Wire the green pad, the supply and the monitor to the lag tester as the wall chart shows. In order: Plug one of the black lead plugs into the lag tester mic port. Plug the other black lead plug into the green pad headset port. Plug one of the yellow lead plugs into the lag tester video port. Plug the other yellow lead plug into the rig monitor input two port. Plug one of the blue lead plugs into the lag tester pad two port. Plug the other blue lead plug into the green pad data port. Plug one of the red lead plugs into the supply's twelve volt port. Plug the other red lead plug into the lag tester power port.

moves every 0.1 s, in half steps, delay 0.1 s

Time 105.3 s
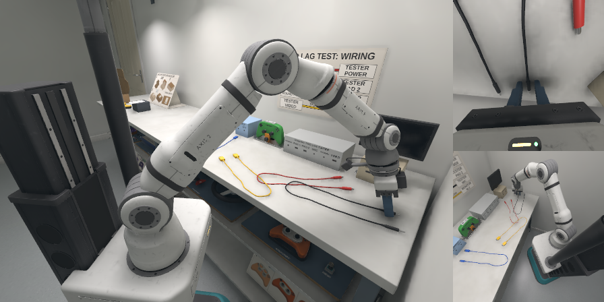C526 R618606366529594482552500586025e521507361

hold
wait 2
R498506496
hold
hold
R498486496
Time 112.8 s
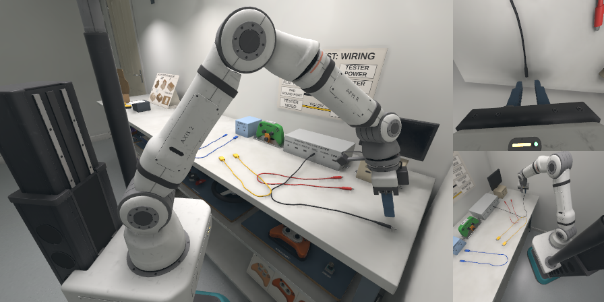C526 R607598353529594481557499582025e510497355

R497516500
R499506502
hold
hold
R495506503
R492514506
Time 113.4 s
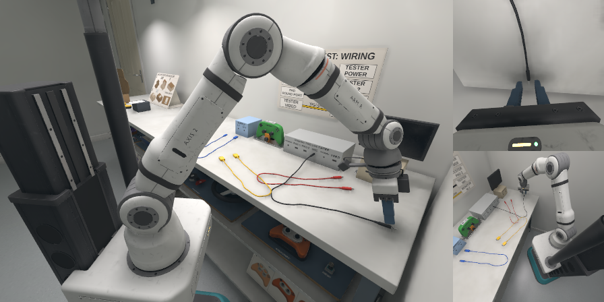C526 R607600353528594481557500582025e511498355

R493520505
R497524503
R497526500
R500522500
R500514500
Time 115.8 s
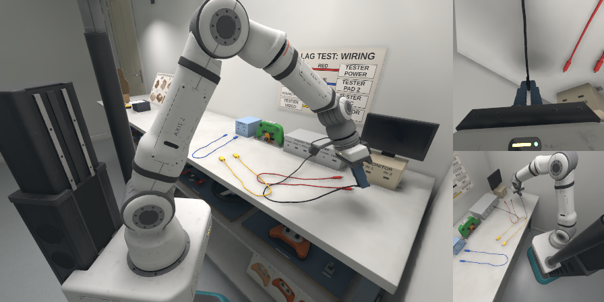C526 R596586378547585476498528596007e493489365

R466480586460428497500
R468480583459430496500
R468482583459430496500
R469482582460430495500
R468480580458432493500
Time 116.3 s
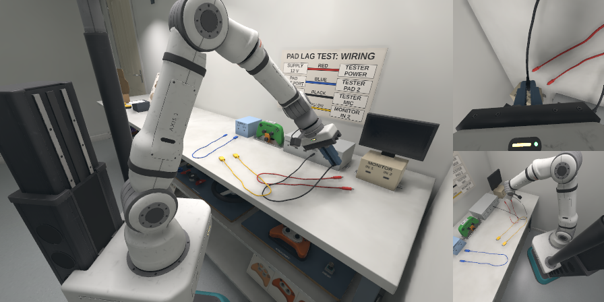C526 R588581401564575482447559560007e484486369

R468480580457432489500
R469482582457432489500
R468482580455432488500
R468480580455434485500
R468480583455434482500
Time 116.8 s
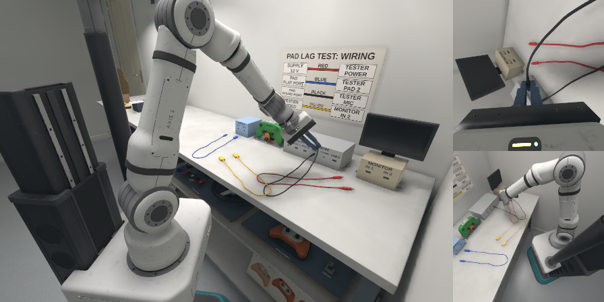C526 R579576422577564498436577494007e478485372

R468480583455436482500
R467480585454436479500
R467480588454436477500
R466478589456438475500
R465478594455438472500
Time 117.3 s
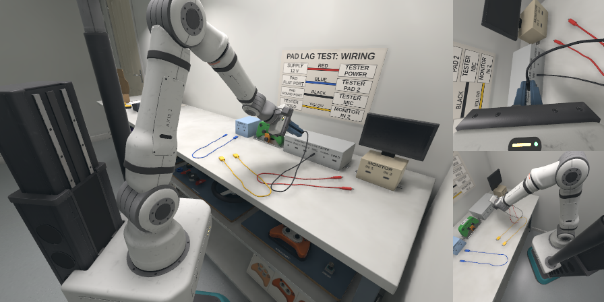C526 R571571444583552520473569433007e474485375

R462478597456438468500
R461478601458440466500
R459474607457440464500
R458472614460442461500
R458478622463444460500
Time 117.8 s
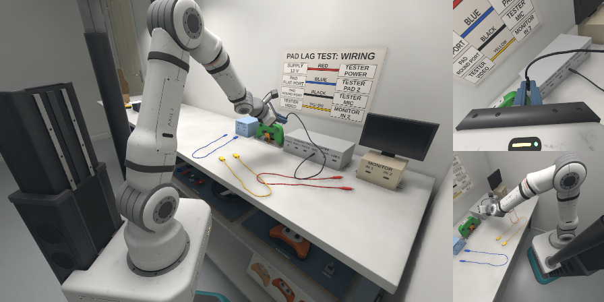C526 R560565470579541546533535412007e473487381

R464486625467450461500
R487506607474462469500
R508526583481474479500
R520532551489486488500
R518524526
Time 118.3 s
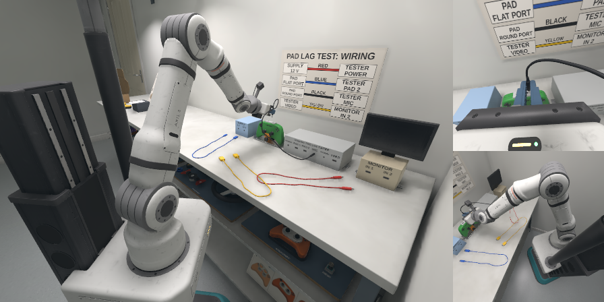C526 R556566497570534563567500425007e478494395

R509512508
R504504501
hold
hold
hold
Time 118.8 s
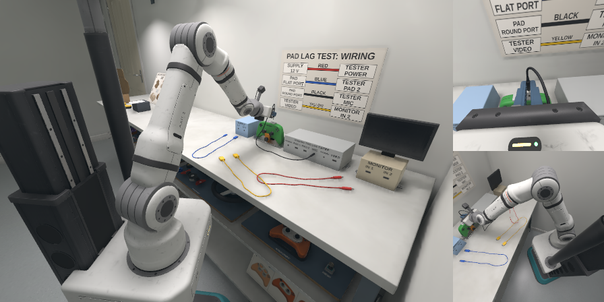C526 R558568499570534563567500426007e480495396

hold
R502504501
R500510503
R500512503
R500512503
R499512502
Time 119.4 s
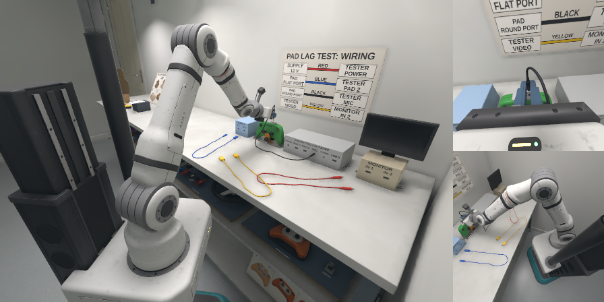C526 R558570500570534563567500426007e480496398

R500514500
R500520500
R500528500
R500532500
R500534500
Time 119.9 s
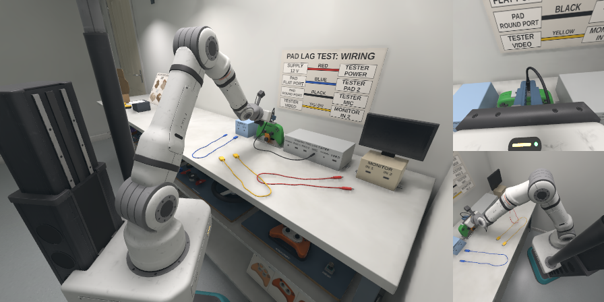C526 R558574500570532563567500426007e481498400

R500532500497500503500
hold
hold
hold
R500510500
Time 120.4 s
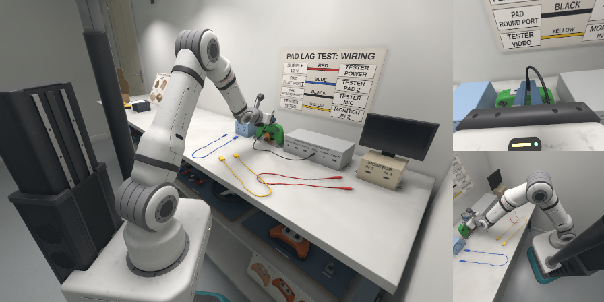C526 R558576500571530564567500426007e482499401

R500498500
R500496500
hold
hold
R500496500500500500510
hold
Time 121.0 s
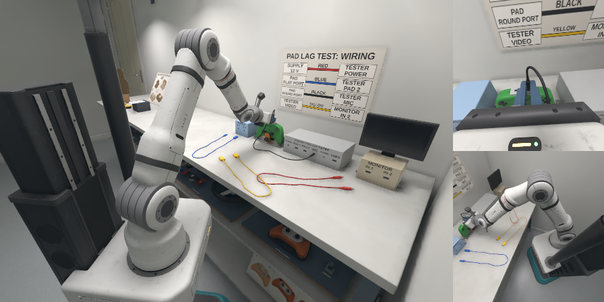C526 R558576500570534563567500426007e481498400

hold
hold
hold
hold
R486494485
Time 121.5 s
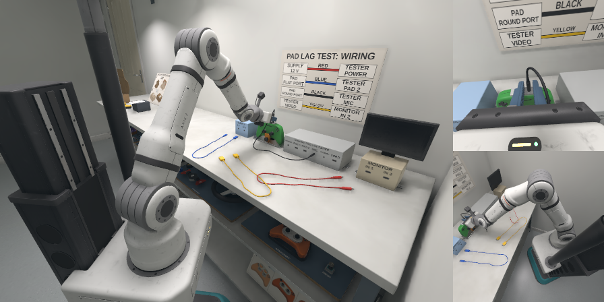C526 R558575500570534563567500426017e481498400

R469488471502502501500
R448490456504512511500
R439500448507524522520
R441508449509534529500
R448514453510538535500
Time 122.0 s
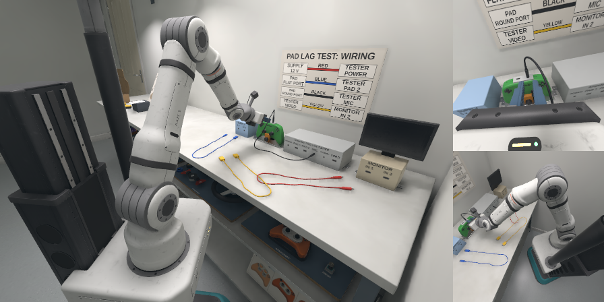C526 R546574489574540555555512417017e473491392

R454518461510540538500
R457518464512542539500
R459518468512542542500
R461518469512542544500
R464518469512542547500
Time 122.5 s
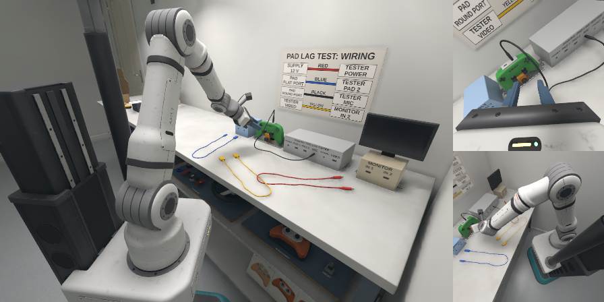C526 R535579480571562533513534407037e467489389

R464520469512542550500
R464520469514544551500
R464518469515544553500
R462518470516542556500
R462518470517542560500
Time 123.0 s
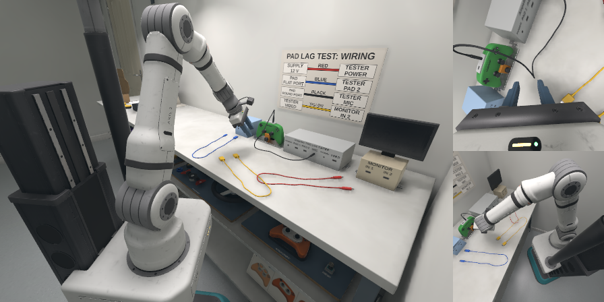C526 R526583472546586520461540417037e468487385

R459520468517542560500
R458520466519544561500
R456522465519544561500
R456522465516540558500
R459522468514534551500
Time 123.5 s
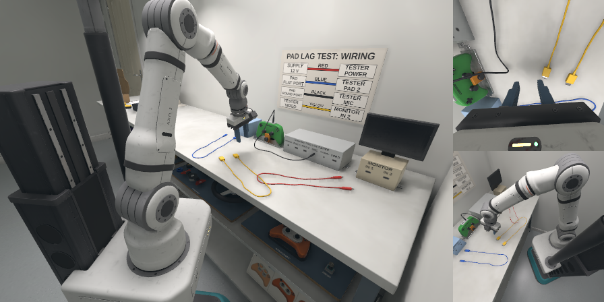C526 R515589463505597525418518445037e471486379

R465522473510530543500
R477522480507522529500
R489518491501512517500
R494510498501506508500
hold
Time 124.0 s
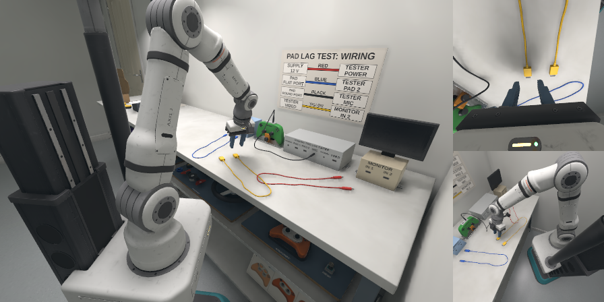C526 R510594459487594531408500461037e474486378

R500500500500500500500
hold
R500502500
R502516501
R502536504
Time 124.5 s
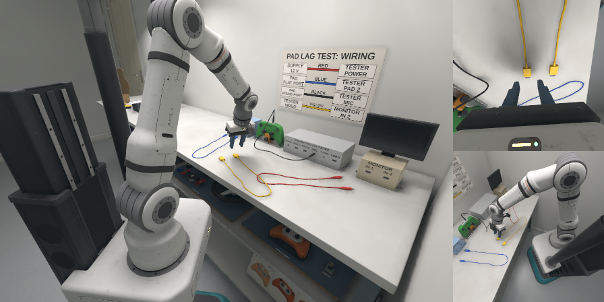C526 R510595459487594532408500461037e474486379

R502552504
R500558503
R500546500
R500530500
hold
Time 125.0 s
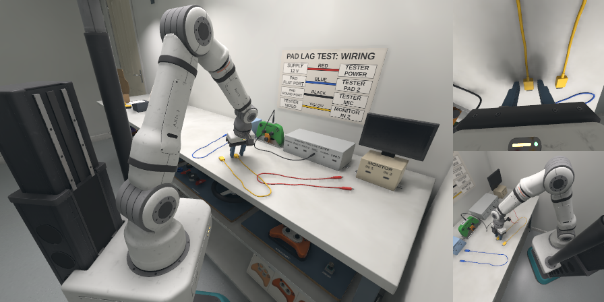C526 R510607460486594531408500460037e478489385

R498504499
hold
R498504499499500502463
hold
hold
hold
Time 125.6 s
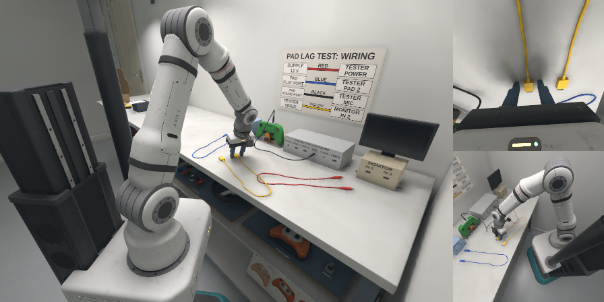C526 R511607460487594532408501461028e478489385

hold
hold
hold
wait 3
R498484499
R503462497500502500500
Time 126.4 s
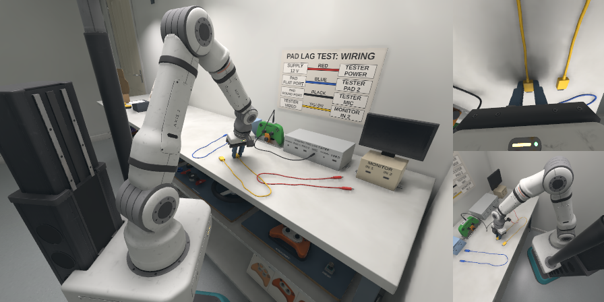C526 R510606460486594531408500460020e478489385

R529436485504514495500
R557428470507526495500
R589448455503538497500
R606476446497546500500
R615496443495552503500
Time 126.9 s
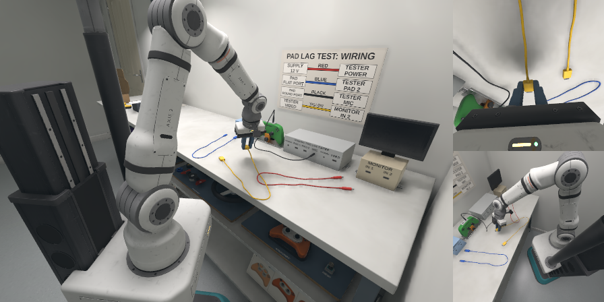C526 R527593451497594535401502485020e477485374

R616502441495554503500
R617504440495554503500
R616506441495554503500
R616506441496554502500
R616504441497554500500
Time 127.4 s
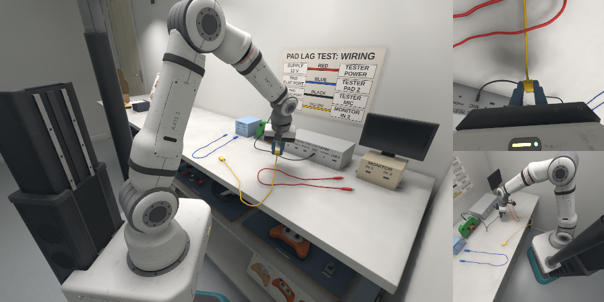C526 R557593436509595530405499533020e487488373

R616504441498552499500
R618504443498550499500
R618506448500544497500
R616508457501538496500
R599514480501528496500
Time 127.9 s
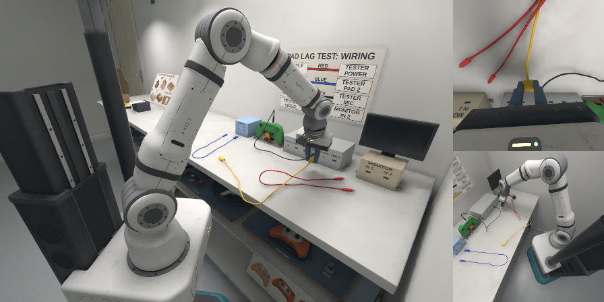C526 R587595422521595524427499568020e501495372

R580518502501518496500
R551516517
R530510518501502498500
R511504512
hold
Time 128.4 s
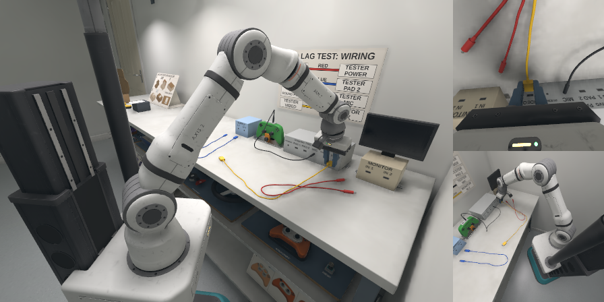C526 R600598424525594523433500574020e510501375

hold
hold
hold
R505498504
R508498507501500498500
R509498511
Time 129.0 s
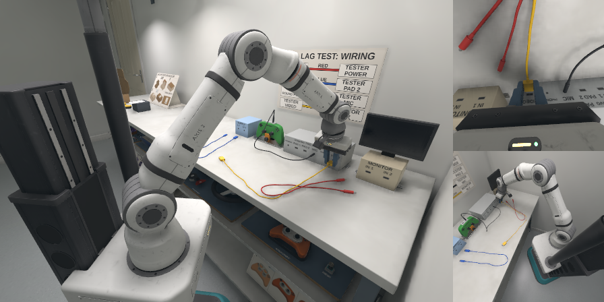C526 R601598424525594523433500574020e510502376

R509498511
R512500510
R517500514
R518500518
R521500521
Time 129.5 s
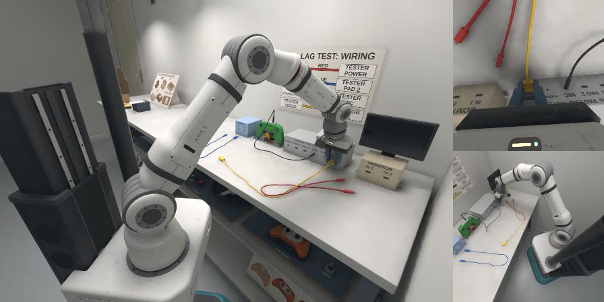C526 R603598427524594523433500574020e513504377

R517500517
hold
hold
R508500507
R498500499
R497500497
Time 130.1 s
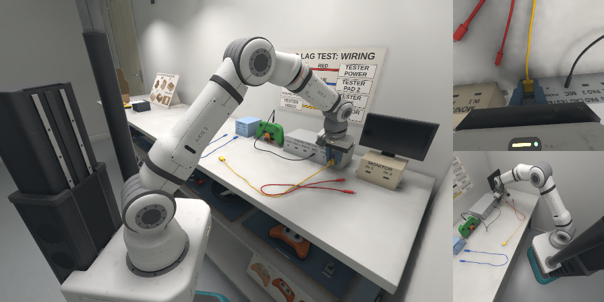C526 R603598427524594522433500574020e512504377

hold
hold
R497500497499500502510
R497500497499500502509
hold
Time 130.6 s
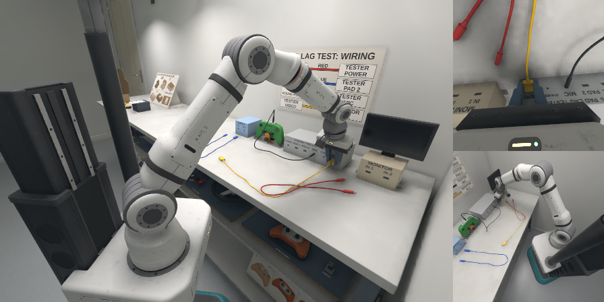C526 R603598427525594523433500574025e512504377

hold
hold
hold
R493480496
R480462493
R446450498500492500500
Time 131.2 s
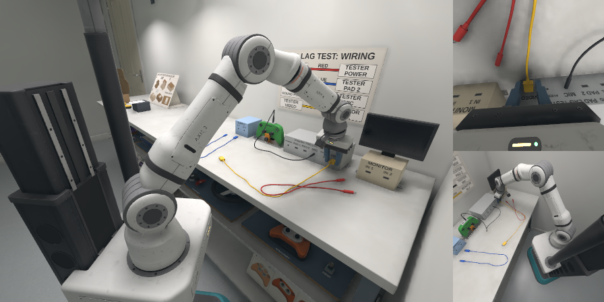C526 R602595426525594523433500574029e510501376

R411454508500482500508
R388470520499474502500
R376488528497470503500
R375502532499464504500
R374504534500462503500
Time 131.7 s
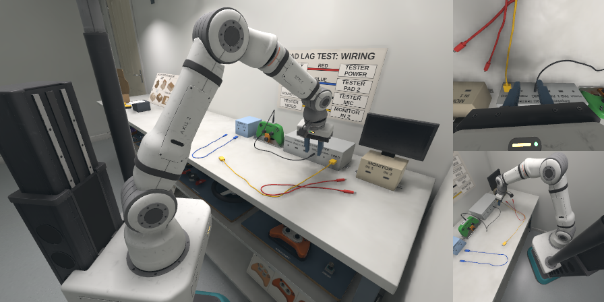C526 R577588430519594526420500560037e492490372

R375504532502460501500
R374506534502456501500
R374504534500454500500
R374504534501454498500
R374504534504454498500
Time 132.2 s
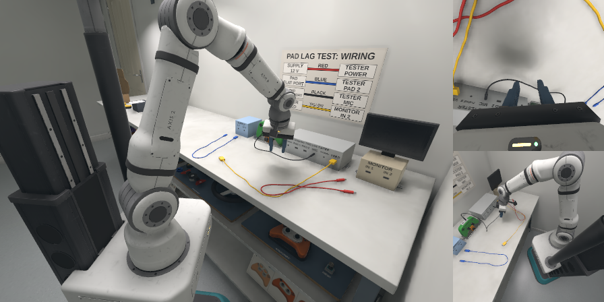C526 R544589439508594532403500525037e477484370

R375504532504454498500
R375504532505452497500
R375506532505452497500
R378508532504454498500
R385514533501456498500
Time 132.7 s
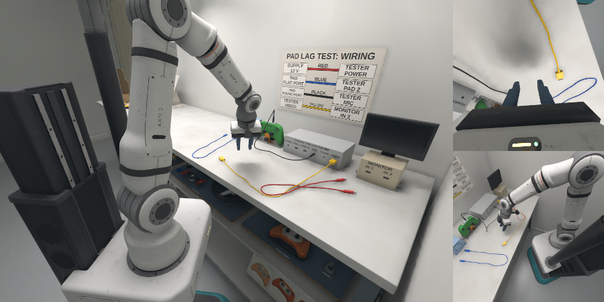C526 R511591447497593537401503484037e466481367

R407530526499464502500
R435542518496476505500
R468540510493486505500
R488530505495494503500
R499516502497498503500
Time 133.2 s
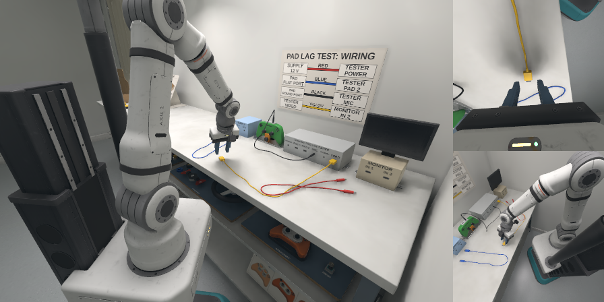C526 R493599452488594532408501461037e466483373

hold
hold
hold
R502518501
R502534504500502500500
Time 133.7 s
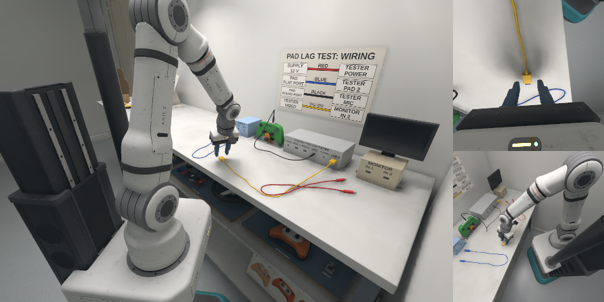C526 R493600453487594532408500461037e467483375

R502536504
R502524501
R500512500
hold
hold
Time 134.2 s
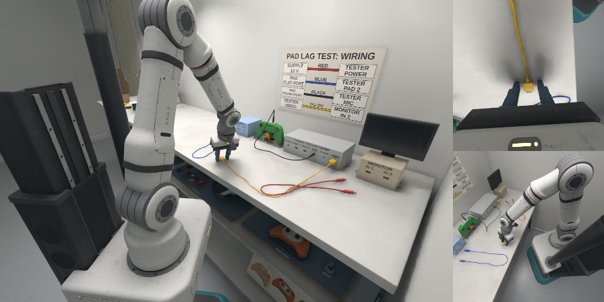C526 R494607453487594532408500462037e469485378

R500502500500500500463
hold
hold
hold
hold
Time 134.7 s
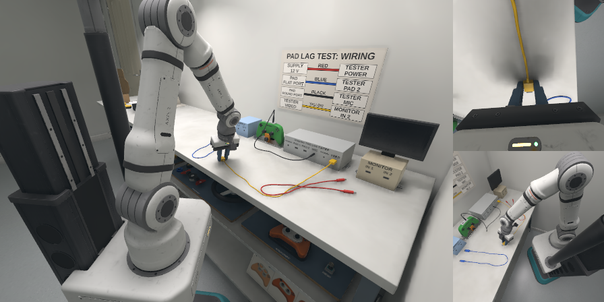C526 R494607453487594532408501462020e469485378

hold
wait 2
R499480502
R504456498
R534432482504512498500
R569430462508524497500
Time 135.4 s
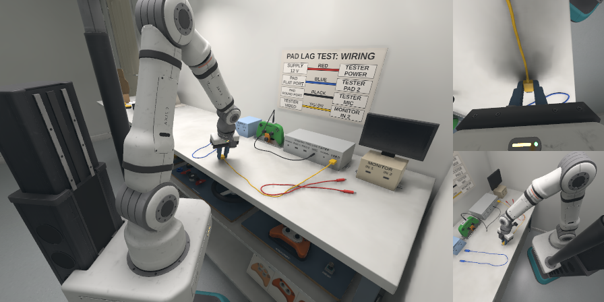C526 R495601453487594532407500462020e467483373

R598452447504534498500
R615480440499538502500
R623498439495542503500
R624502435493542505500
R623504434493542505500
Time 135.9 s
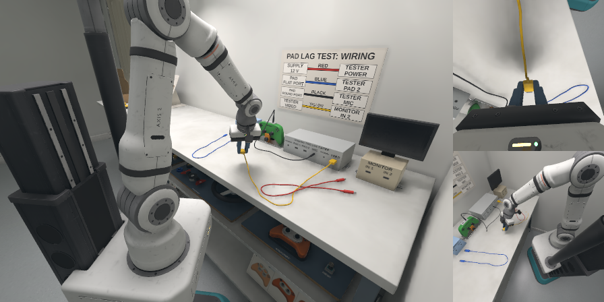C526 R522592438498593536400500494020e471482366

R624504435495542506500
R624506435496540505500
R624504435495538503500
R624504435495538503500
R626504436495536503500
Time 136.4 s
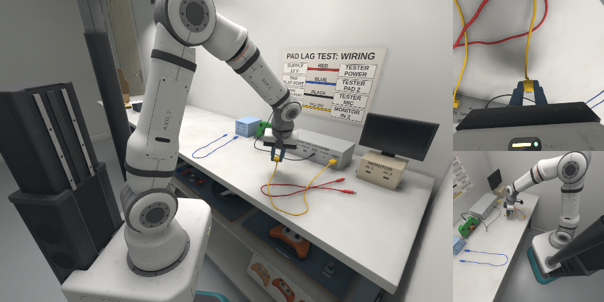C526 R554593421505595531404495529020e485486365

R624504435497534503500
R623504437497534500500
R623504437498532499500
R624504438498530499500
R624504435497528497500
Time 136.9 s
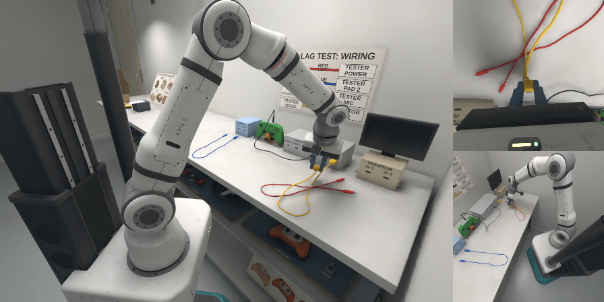C526 R586594405512595527417494556020e503494364

R623504437498528496500
R623504442499526492500
R622508449501522490500
R610514473501514490500
R589518497501508493500
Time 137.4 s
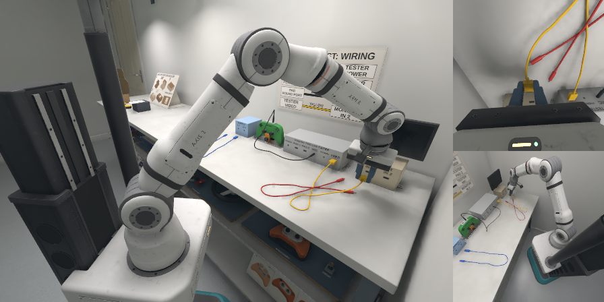C526 R617595389522595523431498573020e521507361

R561516515
R534510519500500497500
R512506513
hold
R499500502
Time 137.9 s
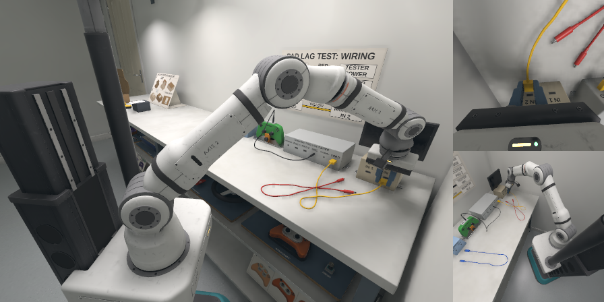C526 R629598392525594523433500574020e527514362

hold
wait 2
R503498503
R508498507
R509498508
R509498508
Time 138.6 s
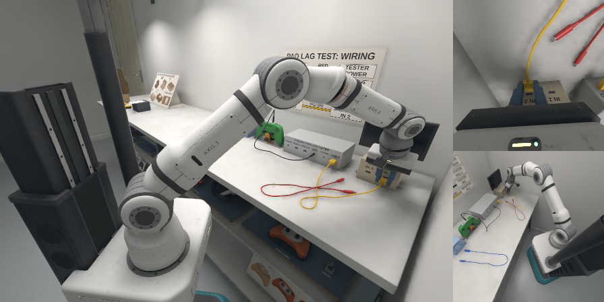C526 R630598393524594523433499574020e528515363

R512498510
R515500513
R518500518
R521500521
hold
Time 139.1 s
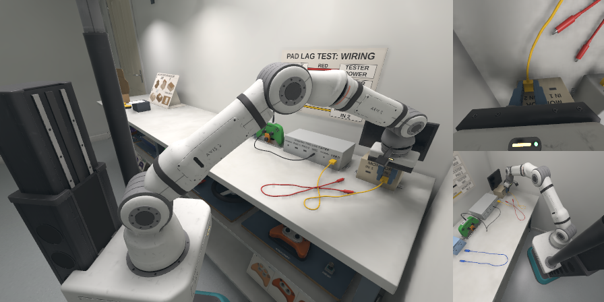C526 R632598395523595522433499574020e531519365

R515500516502500494500
hold
hold
R508500507
R498500499
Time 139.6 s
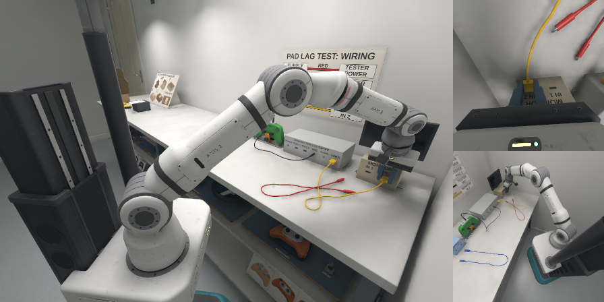C526 R632598395523595521433500574020e530518364

R497500497
hold
hold
R497500497499500502510
R497500497499500502509
